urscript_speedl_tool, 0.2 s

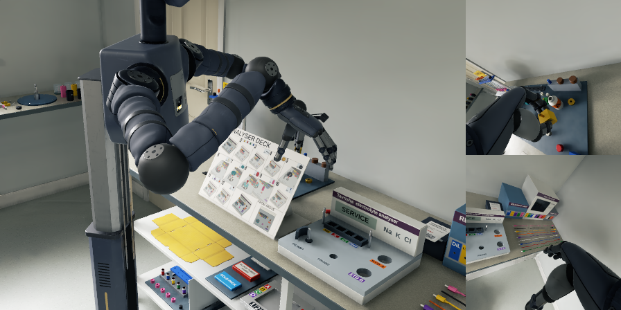R 175 435 1025, 0 100 0, 98 0 -17, 96, tips 15 -12 123, 21 106 124, 4 106 125, -13 107 122, -28 104 102. L 277 711 1773, 0 100 1, -19 1 -98, 17, tips 16 -32 124, 23 -63 125, 6 -63 125, -10 -42 56, -22 -42 51. Base. Camera 894, 1 39 92, 100 -3 0

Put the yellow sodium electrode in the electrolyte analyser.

speedl(in_tool([0.000, 0.000, 0.000, 0.00, 0.00, 0.00]), a=5) # right
rq_move(0) # right
set_thumb([0.000, 0.000, 0.000]) # right
set_index([0.000, 0.000, 0.000]) # right
set_middle([0.000, 0.000, 0.000]) # right
set_ring([0.000, 0.000, 0.000]) # right
set_little([0.000, 0.000, 0.000]) # right
speedl(in_tool([0.175, 0.207, -0.036, 0.03, 0.02, 0.62]), a=5) # left
rq_move(251) # left
set_thumb([0.000, 0.000, 0.000]) # left
set_index([0.000, 0.000, 0.000]) # left
set_middle([0.000, 0.000, 0.000]) # left
set_ring([0.000, 0.000, 0.000]) # left
set_little([0.000, 0.000, 0.000]) # left
set_base([0.000, 0.000, 0.00])
